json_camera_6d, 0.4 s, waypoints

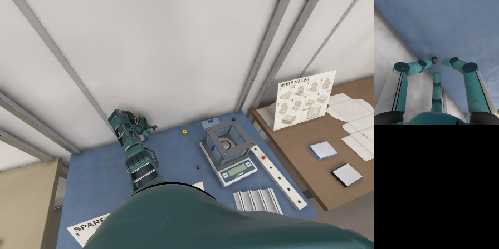R -254 71 857, 0 60 80, -67 59 -44, 28, tips 0 -22 152, 19 11 152, -19 11 152. Base. Camera 781, 0 -59 -81
{"arm": {"position": [-0.254, 0.071, 0.857], "rotation": [0.741, 0.534, -0.407, -0.672, 0.593, -0.444], "gripper": 0.028, "thumb": [0.000, -0.022, 0.152], "index": [0.019, 0.011, 0.152], "middle": [-0.019, 0.011, 0.152]}, "base": [0.000, 0.000, 0.000]}

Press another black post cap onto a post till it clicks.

{"arm": {"position": [-0.254, 0.073, 0.863], "rotation": [0.743, 0.542, -0.393, -0.670, 0.600, -0.438], "gripper": 0.028, "thumb": [0.000, -0.021, 0.152], "index": [0.019, 0.011, 0.152], "middle": [-0.020, 0.012, 0.152]}, "base": [0.000, 0.000, 0.000]}
